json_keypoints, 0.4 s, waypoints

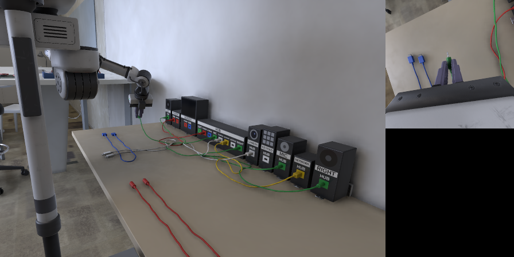R 569 348 114, 7 50 -87, 99 -16 -1, 11. Base. Camera 120 -846 380, 53 81 -25, 84 -54 4
{"arm": {"points": [560.1, 288.2, 217.5, 553.7, 350.2, 113.8, 583.8, 345.4, 113.6]}, "base": [0.0, 0.0, 0.000]}

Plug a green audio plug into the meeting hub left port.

{"arm": {"points": [586.9, 228.8, 217.1, 620.6, 280.7, 113.8, 635.5, 266.7, 113.6]}, "base": [-0.5, -0.3, 0.000]}
